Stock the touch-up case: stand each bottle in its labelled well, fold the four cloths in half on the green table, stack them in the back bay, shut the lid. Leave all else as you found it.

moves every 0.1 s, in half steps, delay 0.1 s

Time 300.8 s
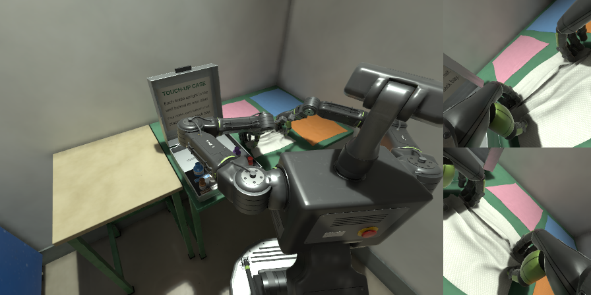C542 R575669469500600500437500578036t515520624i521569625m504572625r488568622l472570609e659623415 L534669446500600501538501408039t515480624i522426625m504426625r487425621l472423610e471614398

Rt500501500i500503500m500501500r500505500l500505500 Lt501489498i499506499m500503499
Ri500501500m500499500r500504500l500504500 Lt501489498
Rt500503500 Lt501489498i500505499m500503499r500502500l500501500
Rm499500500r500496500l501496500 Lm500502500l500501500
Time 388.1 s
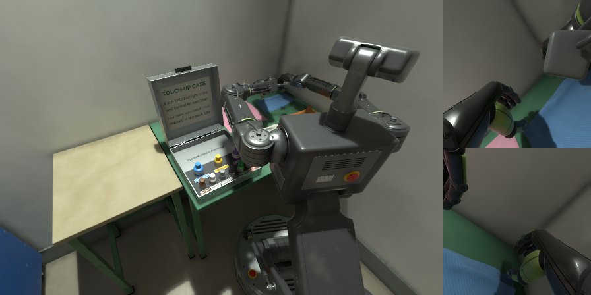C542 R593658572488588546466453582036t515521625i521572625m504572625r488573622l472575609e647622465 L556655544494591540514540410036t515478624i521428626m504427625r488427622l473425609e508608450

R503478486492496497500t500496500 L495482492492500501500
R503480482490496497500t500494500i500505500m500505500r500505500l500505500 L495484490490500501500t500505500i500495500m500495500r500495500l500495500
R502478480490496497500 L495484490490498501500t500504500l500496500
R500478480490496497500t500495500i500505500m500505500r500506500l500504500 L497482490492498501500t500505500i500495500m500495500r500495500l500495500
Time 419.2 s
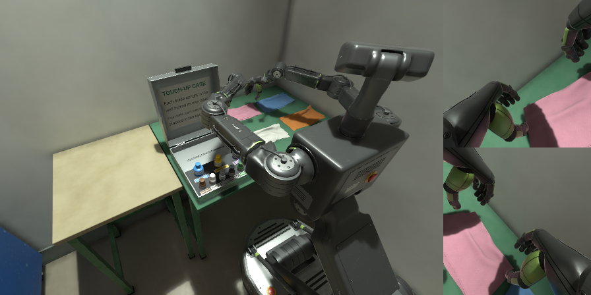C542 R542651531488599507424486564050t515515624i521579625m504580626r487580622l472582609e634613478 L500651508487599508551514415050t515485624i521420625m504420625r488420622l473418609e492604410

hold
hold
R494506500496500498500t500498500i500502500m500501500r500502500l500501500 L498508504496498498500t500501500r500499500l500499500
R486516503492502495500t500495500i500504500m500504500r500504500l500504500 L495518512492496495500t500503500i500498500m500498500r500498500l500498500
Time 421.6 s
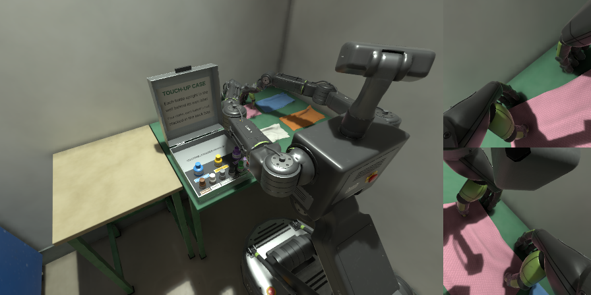C542 R536668533496600495425500566061t515509624i521584625m504585625r487581622l472583610e617619475 L498669515494600496555500417055t515488624i521417626m504418626r488419622l472418609e510614420

R504504494t501512500i500494500m500496500 L501506492t501489499i500508499m500503499
R504504494500500500500t501509500i500496500m500496500r500498500l500498500 L503506492t500494500i500507500r500502500l500502500
Rt501511499i500495500m500495500r500497500l500497500 L503506492t500493499i500509499m500503499r500502500l500502500
R502506496t500507500i500497500m500496500r500496500l500496500 L503504492t500493499i500509499m500503500r500503500l500503500
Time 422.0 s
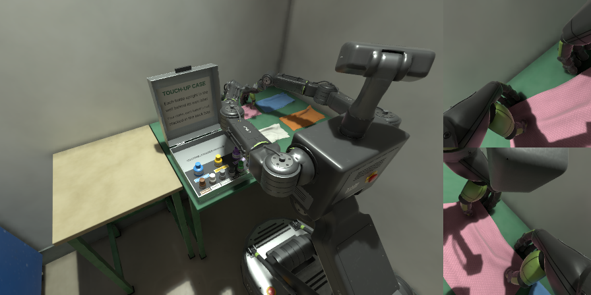C542 R536668532495600495425500566049t515516624i521578625m504581625r487578622l472580610e619620476 L499669515494600497555501417044t515479624i521418625m504421625r488424622l472422609e508614419

R502506494t500510499i500495500m500495500r500496500l500496500 L501504492i500510499m500503500
R502504494t500498500i500499500m500497500r501500500l500500499 L501504492t501494499i500509499m500503500r500503500l500503500
R502506496t500499500i500501500r500501500 L501504492i500508500m500503500r500503500l500503500
R504504496t500499500i500499500r500498500l500498500 L501504492t500497500m500503500r500503500l500503500
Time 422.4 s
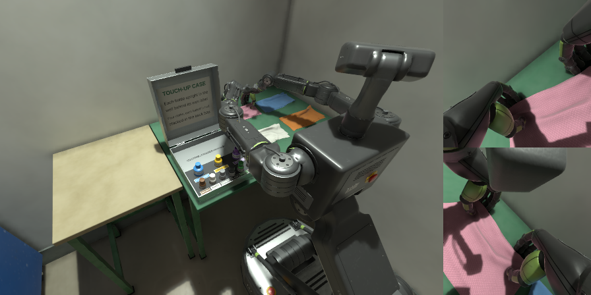C542 R537668532495600495425500566042t515519624i521574625m504576625r488575622l472577609e620620476 L499669514494600497555501417033t516472622i521424625m504424625r488427622l472425609e507614419

R504504494t500505500i500497500r500494500l500495500 L503504490t500497500i500508500m500503500r500503500l500503500
R504504494t501509499i500494499m500498500 Lt500497500m500503500r500503500l500503500
R506504494t501511499i500494499l500497500 L503504490t500497500i500509499m500503500r500503500l500503500
Rt501510498i500495499m500497499r500498500l500498500 Lt500497500m500503500r500503500l500503500
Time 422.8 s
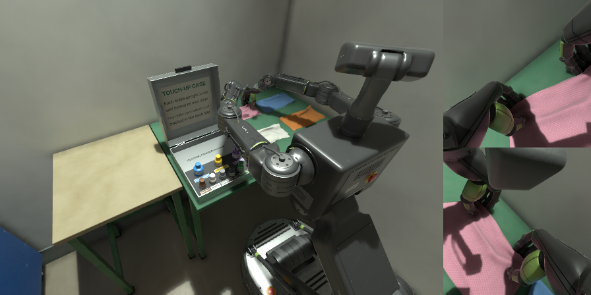C542 R537669531495600495425500566036t515522624i521571625m504575625r488570622l472573609e621620476 L499669514494600497555501417026t516468622i521427625m504428625r488431622l472429609e506614418

R504504496t501508499i500496500m500496500r500498500l500497500 L503504492i500507499m500503500r500503500l500503500
R504504494t500506499i500496500m500495500r500497500l500497500 Lt500498500i500506499r500503500
Rl500497500 L503504492m500502500r500503500l501503500
R506504494t500503500i500497500m500495500r500497500l501497500 L503504492t500501500
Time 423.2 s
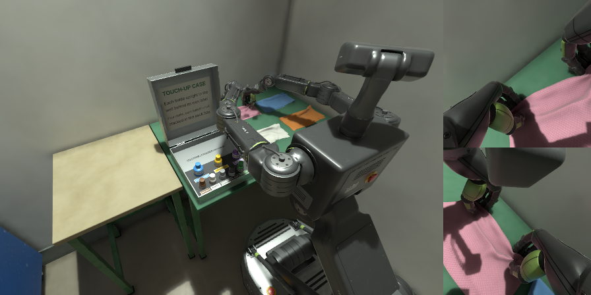C542 R537669531495600495425499566023t516532622i521566625m504574625r488567622l472570609e623620476 L500669513494600497555501417020t516466622i521431625m504431625r488434622l472432609e505614418

Rt500500501r500497500l501497500 Lt499503501i500503500r500502500l500502500
Rt500498501i500499500m500496500r500497500l500497500 Lt499504501
Rt499497501m500496500r500497500l500497500 Lt499504501i500502500l500501500
R502504496t499497501 Lr500501500
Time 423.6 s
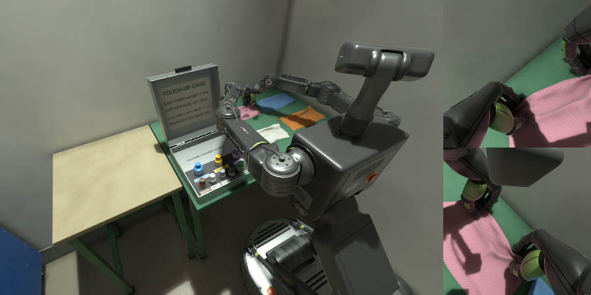C542 R538669531495600496425499566020t516533623i521564625m504572625r488564622l472566609e623620476 L500669513494600497555501417022t515469623i521432625m504432624r488436622l472434609e505614418

Rt500497501i500501501l500498500 L502504494t500503501m500500501
Rt500497501r500499500 L502504494500500500500
Rm500497500r500499500
Ri500499500m500497500r500498500l500499500 Ll500501500
Rm500497500 Lr500501500
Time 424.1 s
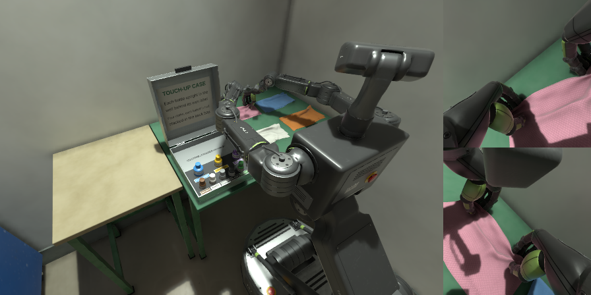C542 R538669531495600495425499566021t515531624i521565626m504570625r488562622l472564609e623620476 L500669513494600497555501417023t515470624i521432625m504432625r488437622l473435609e504614417

Rl500499500
Rl500499500
hold
R504504496r500501500l500501500 L502504494i500501500
R506504494t500497501i500501500r500503500l500503500 L503504492t500503501i500500501m500502500r500496500l500496500
R506504494t500496501i500502500r500506500l500506500 Lt500499500i500501500m500501500r500499500l500499500
R506504494t500497501i500501500m500497500r500504500l500504500 L503504492t500495499i500504499m500502499
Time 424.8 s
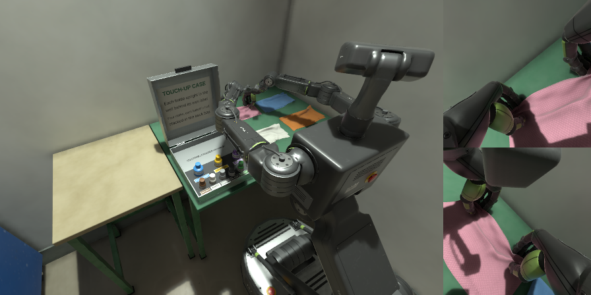C542 R538668531495600495425499566020t515531624i521564625m504568625r488561622l472563609e624620476 L500669513494600497555501417023t515470624i521431625m504432625r488437622l472435609e504614417

R506504494m500497500 L503504492t501489497i500507498m500503499r500503500l500503500
R506504494t499498501i500498500r500499500l500499500 L503504492
R508504493t500501500r500495500l500495500 L503502492
Rt500506499i500496499m500498499r500494500l500494500 L503502492
